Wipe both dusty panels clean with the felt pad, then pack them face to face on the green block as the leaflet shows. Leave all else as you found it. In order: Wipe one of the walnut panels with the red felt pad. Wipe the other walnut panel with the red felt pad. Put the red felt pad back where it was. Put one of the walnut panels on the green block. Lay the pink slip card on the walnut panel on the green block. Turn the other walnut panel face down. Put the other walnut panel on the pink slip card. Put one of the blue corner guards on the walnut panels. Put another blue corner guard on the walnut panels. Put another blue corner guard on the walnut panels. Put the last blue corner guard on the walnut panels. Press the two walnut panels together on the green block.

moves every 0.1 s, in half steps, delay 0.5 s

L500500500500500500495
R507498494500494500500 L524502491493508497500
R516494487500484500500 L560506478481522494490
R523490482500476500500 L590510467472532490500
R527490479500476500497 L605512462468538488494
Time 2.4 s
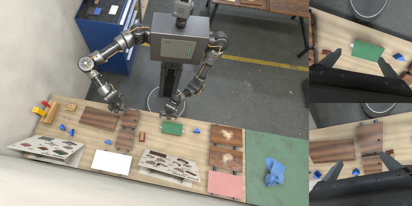C567 R439830371500600500599500489110e403735411 L534839363500600500599500489110e585809415

R525490478500474500500 L611512460466540488500
R523490477500474500495 L609510460465540489494
R523490477500474500500 L606508461466540488500
R525490478500472500500 L603508462466540488494
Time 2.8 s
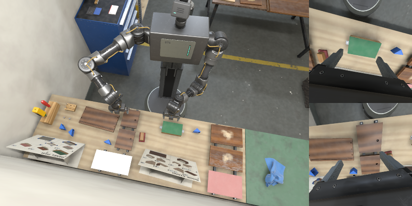C567 R441829369500600500600500497110e404734409 L542840360503599490598495479100e591810415

R525490476499472502500 L603506462464542487500
R525490476499472502500 L601504463466544488493
R525490478500472500500 L590498467470546485500
R525490478500472500497 L576490476475548483492
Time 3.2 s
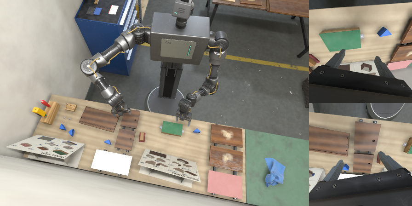C567 R447827364500600500599500516105e408733404 L566842352505593465586478455088e616813419

R523490477500474500500 L557480483481548479500e561478530
R523490477500472500500 L545476491486550477493e561470504
R524492475500472500500e523486477 L528468495491550475500e553466479
R525492476500472500500e525486478 L514464502497550472492e540464458
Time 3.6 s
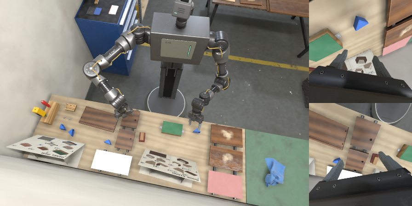C567 R452825359499600500593500537105e413732399 L588844344499581442565456438075e641811428

R525490476500472500500e525488478 L506460507500548470500e532458435
R525490478500472500497 L502458512503548468493
R523490477500474500500 L500458511504548469500
R523490477500474500495 L500458511504548469492e529422397
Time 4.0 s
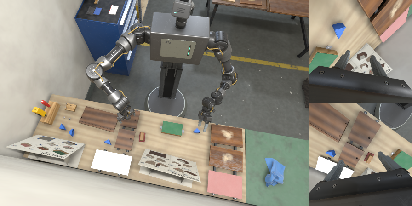C567 R457823354500600500583500556102e418731394 L600839341489574434530439427060e655806435

R525490476498472499500 L500458511503548468500e535402398
R525490476498472499500 L504456511503548468493e528394405
R525490478500472500500 L502456512504548469500e516398413
R525490478500472500500 L500456511503548468492e508396421
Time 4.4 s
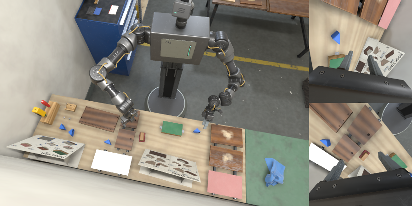C567 R463821349500600500569500572102e424728389 L601830343482577439487437423045e663797423

R523490477500474500500 L500456511503548468500e501388426
R523490477500472500497 L500454511503548468493e496386433
R525490478500472500500 L500456511503548468500e493386440
R525490478500474500500 L502456512504548469493e487390449
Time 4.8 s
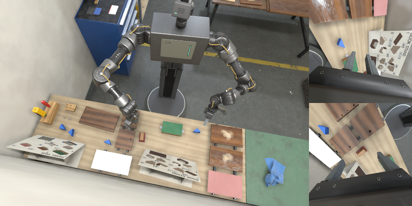C567 R469819344500600500551500586097e431726384 L601820346481584449443448436030e671773399

R525490478500474500500 L504454511503550467500e480394455
R522492479500476500500 L503456512503548468494e475404463
R519492480498478499500 L502456512503548468500e473408467
R520492483498476499500 L502456510504546469500e466412472
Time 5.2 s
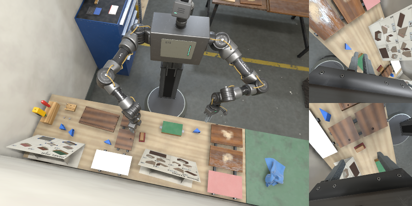C567 R474817339500600500534500594096e436724381 L602811348484588456417464458015e672755388

R514494487500482500497 L502468505503532477500e473436482
L501486503502514490500
R503498499500500500497 L499498502501504498500
L500500500
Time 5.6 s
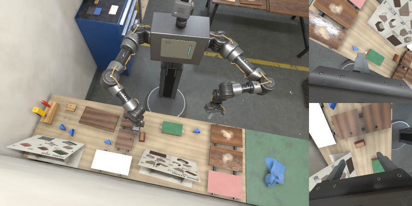C567 R479815335500600500516500599094e443722378 L603802351491592463401487491000e668733378

hold
hold
hold
hold
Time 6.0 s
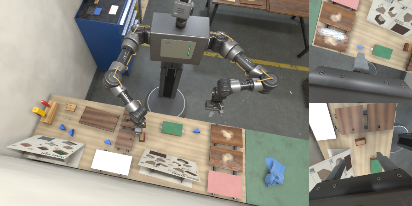C567 R482814332500600500506500600091e447721377 L603797352497594466401500511000e663720374

R500502500
R500506500 L500506500
R500516500e500512500 L500516500e498514499
R499528502e500524500 L500526500e500528500
R499536502e500536500 L500536500e501536503
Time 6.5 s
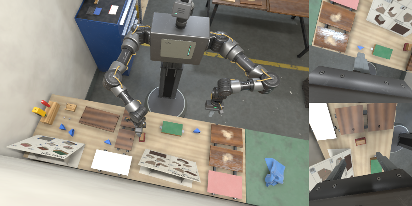C567 R482814332500600500506500600091e447721377 L603797352496594466401500511000e664720375

R501542498e500544500 L500544500e500544500
R500554500e503552499 L500554500e500552500
R500548500e502544501 L500548500e498548499
R500544500e500544500 L500544500e500544500
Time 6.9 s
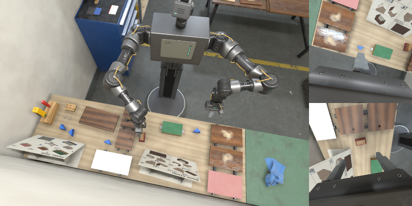C567 R482816332500600500506500600091e447722377 L603798352496594466401500511000e663721374

R500544500e500546500 L499544502e500546500
R499544502e499544502 L499544502e498546499
R499544502e500544500 L500542500e499542502
R500544500e500544500 L500542500e500542500
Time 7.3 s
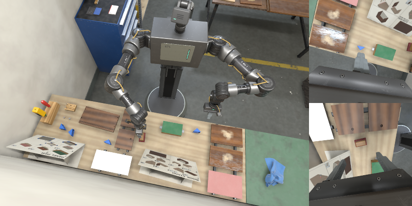C567 R482825332500600500506500600091e447732376 L603808352496594466401500511000e663731374

R500542500e500544500 L500542500e500544500
R500536500e500538500 L500538500e500538500
R500530500e500532500 L500532500e500530500
R500528500e500528500 L500528500e500528500
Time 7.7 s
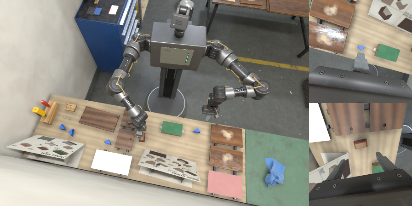C567 R482836332500600500506500600091e447744376 L603819352496594466401500511000e663743374

R500530500e500530500 L500530500e500532500
R500536500e500536500 L500534500e500536500
R500538500e500538500 L500538500e500538500
R500538500e500538500 L500538500e500538500
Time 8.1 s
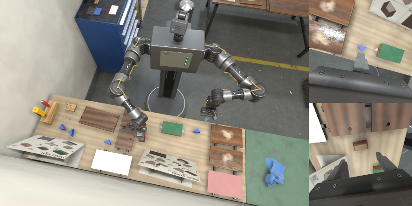C567 R482844332500600500506500600091e447751376 L603827352496594466401500511000e663750374

R500536500e500536500 L500536500e500536500
R499536502e500536500 L499534502e501534503
R499538502e500540500 L501538503e501538503
R500538500e500542500 L502540501e501540503
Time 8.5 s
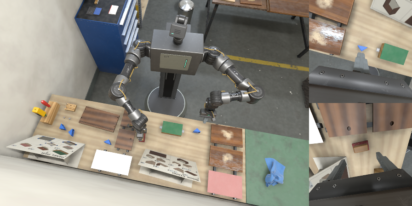C567 R482851332500600500506500600091e447757376 L603834352496594466401500511000e663757374

R500532500e499536502 L500532500e500536500
R500522500e498524499 L500522500e496526500
Re500510500
hold
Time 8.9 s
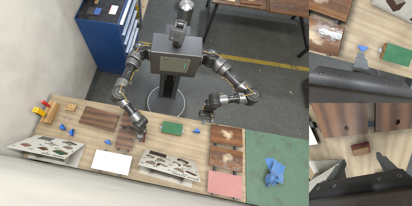C567 R482860332500600500506500600091e447766376 L603842352496594466401500511000e663765374

L499502502
hold
R500502500
R500502500500500500497
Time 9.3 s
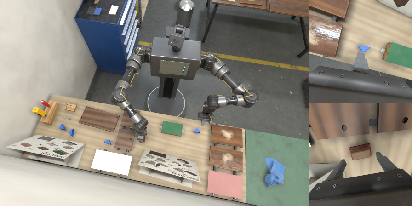C567 R482867332500600500506500600091e447773377 L603849352496594466401500511000e664772375

R499516502
R501538503
R501550503500502500496
R500548500
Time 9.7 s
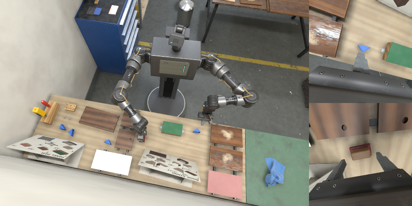C567 R482866332500600500506500600091e447773377 L603849352496594466401500511000e663773374

R499536502
R499518502499500502464
R500506500
R500502500
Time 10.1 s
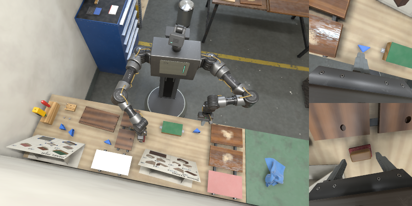C567 R482870333500600500506500600088e447776376 L603849352496594466401500511000e663773374

hold
hold
R500504500
hold
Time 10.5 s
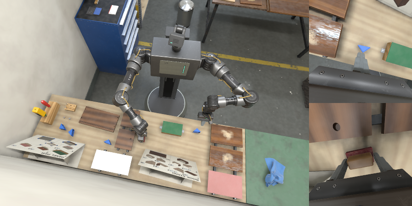C567 R482878333500600500507500600070e449781376 L603849352496594466401500511000e663773374

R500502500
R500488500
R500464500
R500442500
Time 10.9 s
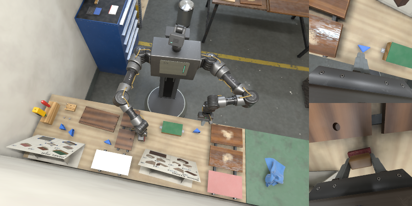C567 R482878333499600500507500600056e449781376 L603849352496594466401500511000e663773374

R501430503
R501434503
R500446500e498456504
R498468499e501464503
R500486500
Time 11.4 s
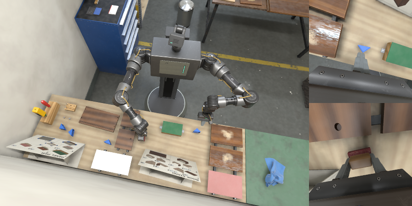C567 R482875333499600500507500600056e448779376 L603850352496594466401500511000e663773374

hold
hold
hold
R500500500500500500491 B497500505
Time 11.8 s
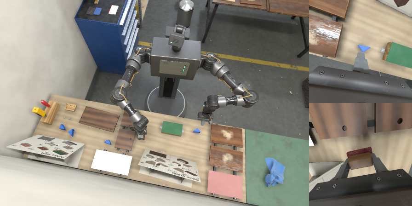C567 R482861333499600500507500600060e446770377 L603849352496594466401500511000e664773374

B490500518
L503498503 B481499534
R507494505 B473499549
B467498559
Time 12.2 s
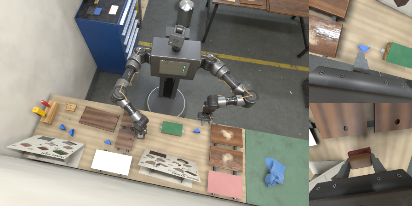C567 R482860333499600500507500600056e447768377 L603849352496594466401500511000e664773374

L504498506 B463498567
R502498501 B461498569
B461498568
B464498564
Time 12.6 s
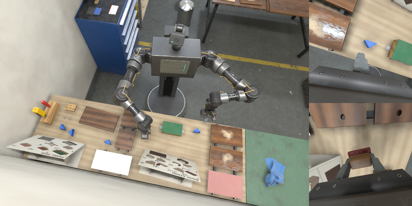C567 R492860334500600500500500600056e452768376 L612850361499594466400500504000e669773385

R497500501 B469498556
B475499543
R497504497501500498500 L498502495 B483499528
R495502496 B493500513
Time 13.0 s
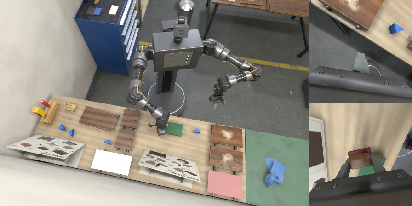C567 R523860343499600500480500598056e474768376 L634849394505594466401500484000e685773426

R493504495 L495502491 B502500508
L497502492 B511500514
R502502496 B520500527
R507500499 L506502501 B529501540
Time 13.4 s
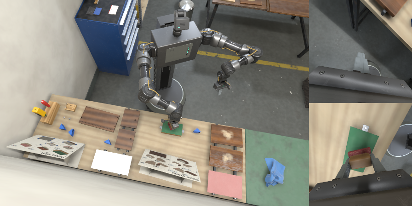C567 R545859354499600499465500594056e493768379 L647849422510594467405500468000e692773465

B537501551
B543502560
R503502497 L503502499 B548503566
B553503573
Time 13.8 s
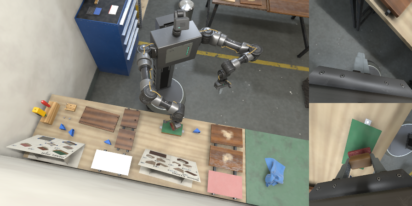C567 R550860352500600500461501592056e497768377 L649849423512594468406500465000e693773470

B556504575
B556504576
B555504576
B553504572
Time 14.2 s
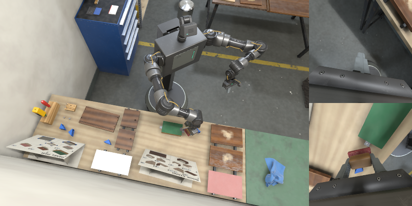C567 R583860340500600500447500585056e523768358 L669849427517594470413500450000e703773479

B550503568
B546503561
B541502555
B533502545
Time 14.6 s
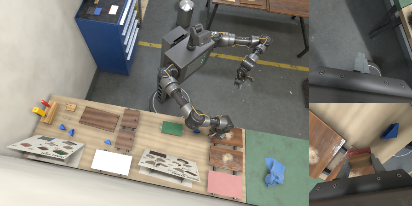C567 R632860332500600500429500570056e569768336 L696849436523594475427500432000e717773495

B524501533
R493496501 L496496500 B515501521
B507501508
R493496497 L494496498
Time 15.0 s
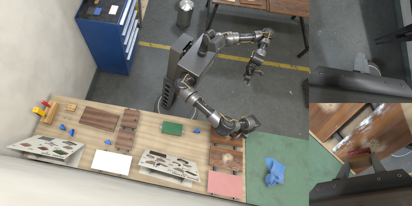C567 R679860335500600500415500553056e623768325 L719850451528594481444500417000e727773515

hold
hold
L502502501
hold
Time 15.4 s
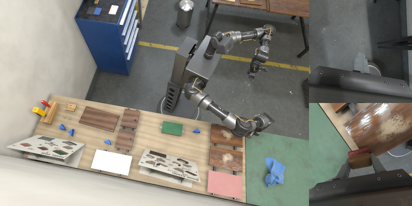C567 R694860338500600500412500547056e639768324 L726850457529594483450500414000e729773521

hold
L498498499
hold
hold
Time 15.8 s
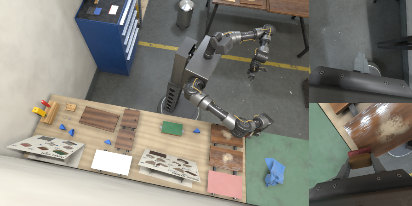C567 R693860338500600500412500547056e638768323 L725849456529594483450500414000e729773521

R472496484500494500500 B500500500
R441492464500490500500
R423490452500488500500
R418490447500486500500
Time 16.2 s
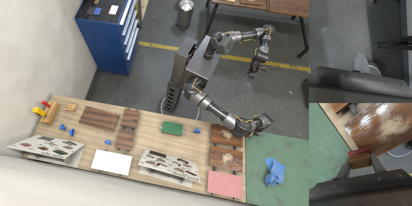C567 R693860338500600500412500547056e638768323 L725849456529594483450500414000e729773521

R418490447502484501500
R420490448502484501500
R419490450500486500500e417486460
R417490449499486502500e420484468
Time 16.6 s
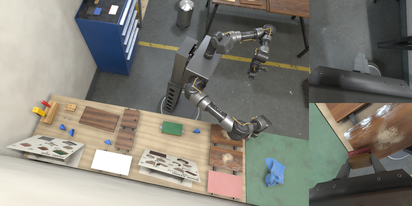C567 R685859333500600500409501542056e633767318 L725850456529594483450500414000e729773521

R418488447499486502500e419488472
R419490450500486500500e415494475
R426490453500486500500e424496480
R437492460500488500500e436496488
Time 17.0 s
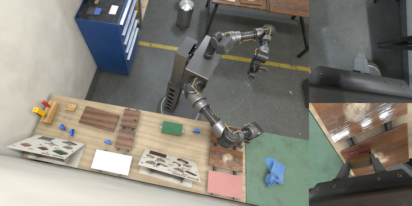C567 R668857321501600500405501532056e615765307 L725849456529594483450500414000e729773521

R462496477e461496494
Re490500498
hold
hold
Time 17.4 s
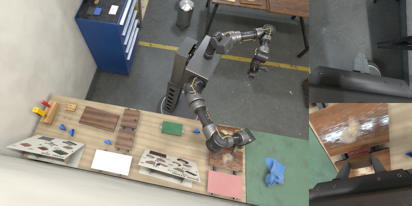C567 R651855309501600500402501521056e597762300 L725849456529594483450500414000e729773521

hold
R500498500500500500500
R492502488
R480512470
